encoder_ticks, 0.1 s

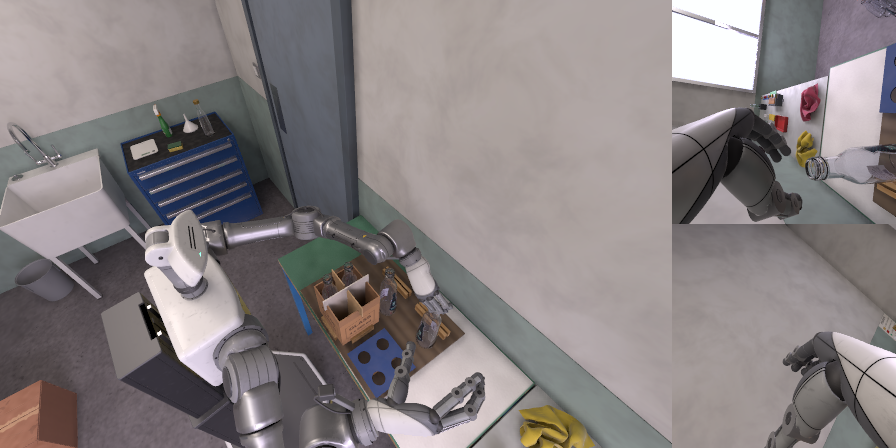R joints -28 60 91 139 -119 63 -72, 341 -521 579, 98 21 1, 20 -94 27, 104, tips 9 -10 133, 25 112 135, 7 113 135, -11 113 131. L joints 85 -2 -51 76 73 -58 -52, 586 -372 313, 50 -37 -78, 59 81 0, 50, tips 13 -18 134, 25 -83 136, 7 -83 136, -12 -84 131. Torso joints 741. Base. Camera 126 -576 1135, 38 57 -73, 78 -62 -8
1725,2733,3084,3626,691,2768,1229,104,9,-10,133,25,112,135,7,113,135,-11,113,131,3020,2030,1464,2911,2877,1385,1459,50,13,-18,134,25,-83,136,7,-83,136,-12,-84,131,741,0,0,2048

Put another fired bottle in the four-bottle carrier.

1725,2734,3084,3626,691,2769,1230,104,9,-10,133,25,112,135,7,113,135,-11,113,131,3014,2031,1461,2914,2873,1388,1459,50,14,-17,134,25,-83,136,7,-83,136,-12,-84,131,741,0,0,2048
